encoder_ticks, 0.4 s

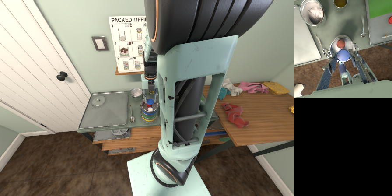R joints -30 8 -41 124 6 50 0, 385 -57 202, -1 -2 -100, -25 -97 2, 46. Torso joints 354. Base. Head -20 48. Camera -5 109 689, 63 -23 -74, -34 -94 0
1709,2140,1584,3463,2112,2617,2051,46,354,0,0,2048,1820,2595

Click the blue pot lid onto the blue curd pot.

1719,2155,1590,3475,2133,2591,2031,38,354,0,0,2048,1821,2595
